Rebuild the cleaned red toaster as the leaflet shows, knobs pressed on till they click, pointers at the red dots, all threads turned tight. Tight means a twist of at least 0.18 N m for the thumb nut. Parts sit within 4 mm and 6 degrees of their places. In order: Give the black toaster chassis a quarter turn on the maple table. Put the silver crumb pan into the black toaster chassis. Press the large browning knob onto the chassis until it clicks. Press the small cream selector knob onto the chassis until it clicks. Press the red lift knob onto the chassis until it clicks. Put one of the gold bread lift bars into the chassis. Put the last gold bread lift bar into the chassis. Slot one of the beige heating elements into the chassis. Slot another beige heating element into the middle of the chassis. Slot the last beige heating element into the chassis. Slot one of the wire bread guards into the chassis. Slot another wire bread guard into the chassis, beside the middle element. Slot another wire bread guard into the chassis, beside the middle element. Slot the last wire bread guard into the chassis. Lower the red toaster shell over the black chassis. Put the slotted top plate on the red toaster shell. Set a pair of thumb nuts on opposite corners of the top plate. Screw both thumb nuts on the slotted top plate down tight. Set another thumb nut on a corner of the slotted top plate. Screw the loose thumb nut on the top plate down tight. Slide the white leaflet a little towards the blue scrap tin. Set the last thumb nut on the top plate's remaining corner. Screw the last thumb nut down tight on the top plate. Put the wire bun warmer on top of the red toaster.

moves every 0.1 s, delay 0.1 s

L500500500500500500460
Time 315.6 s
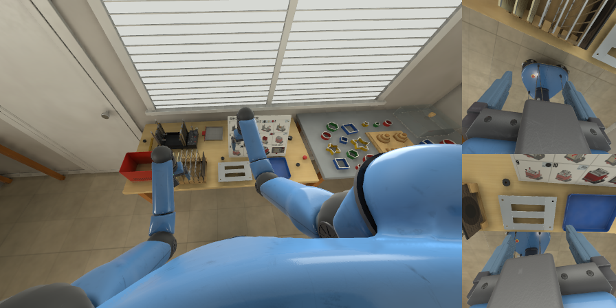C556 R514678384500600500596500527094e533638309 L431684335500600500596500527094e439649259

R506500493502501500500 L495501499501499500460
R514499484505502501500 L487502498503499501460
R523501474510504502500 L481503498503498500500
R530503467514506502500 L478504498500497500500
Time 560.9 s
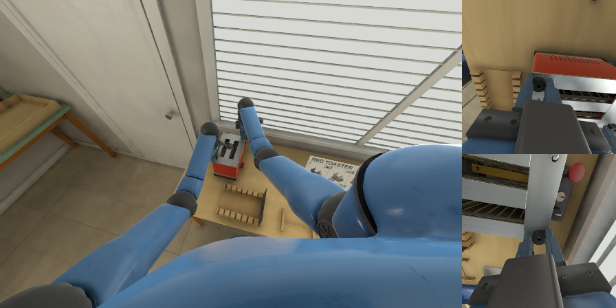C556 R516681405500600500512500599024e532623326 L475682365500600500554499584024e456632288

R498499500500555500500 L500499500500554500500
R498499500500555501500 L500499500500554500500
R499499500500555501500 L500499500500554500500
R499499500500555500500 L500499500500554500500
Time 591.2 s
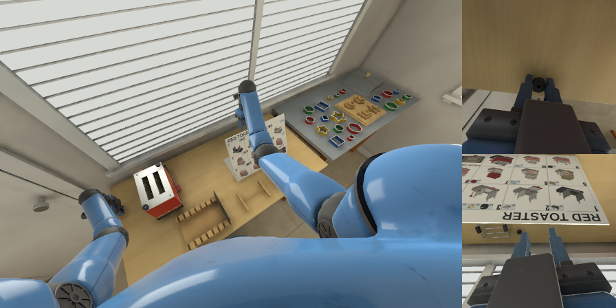C556 R516659405500600500425500433036e532620329 L344724307500600500549500413025e403640260

L500494500
hold
hold
hold
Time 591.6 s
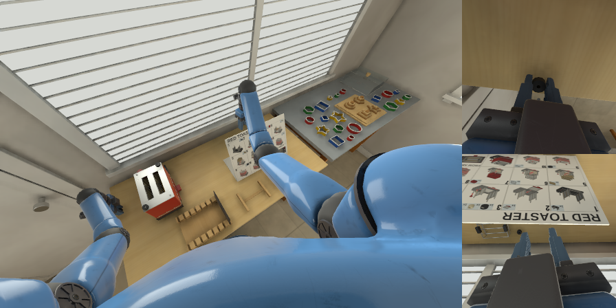C556 R516659405500600500425500433036e532620329 L344723307500600500549500413025e404640260

R500497500 L500497500
R500490500e500491500 L500490500e501492499
R500483500e500483500 L501483499e501484499
R500479499e500480500 L501480499e501480499
R501482499e500481499 L501482499e500481500
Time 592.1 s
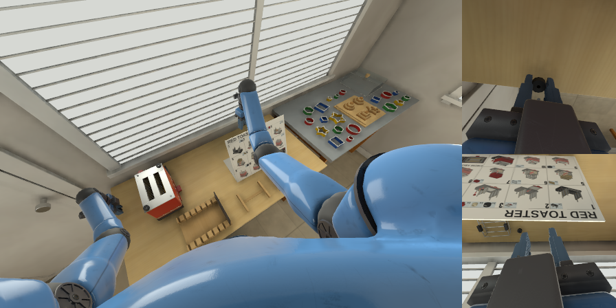C556 R516658405500600500425500433036e532619329 L344722307500600500549500413025e404639260

R500487500e500486499 L500487500e500484500
R500495500 Le500493500
hold
hold
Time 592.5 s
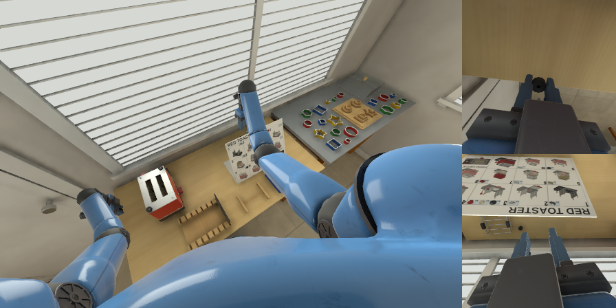C556 R516658405500600500425500433036e531620329 L344723307500600500549500413025e404640260

hold
hold
L505488505501497500500
L511477512501494500500
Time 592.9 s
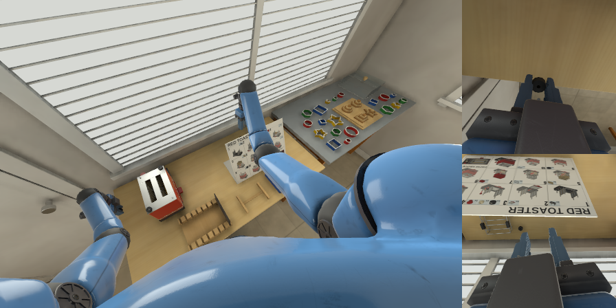C556 R516658405500600500425500433036e532620329 L345721308500600501550500414025e405641260

L516468518500492500500
L518462522499490500500
L520459524499489500500
L522460525500488499500
